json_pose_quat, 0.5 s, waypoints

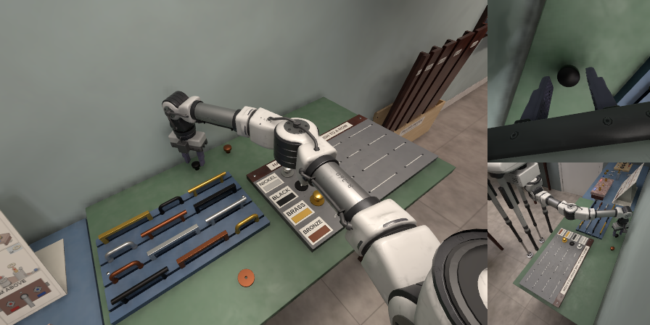R 923 81 41, 1 0 -100, -76 -65 -1, 46. Base. Camera 310 203 613, 63 -32 -71, -53 -85 -8
{"arm": {"position": [0.923, 0.081, 0.041], "rotation": [0.003, -0.909, 0.418, -0.002], "gripper": 0.046}, "base": [0.000, 0.000, 0.000]}

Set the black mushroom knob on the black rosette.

{"arm": {"position": [0.924, 0.081, 0.021], "rotation": [0.003, -0.908, 0.418, -0.002]}}
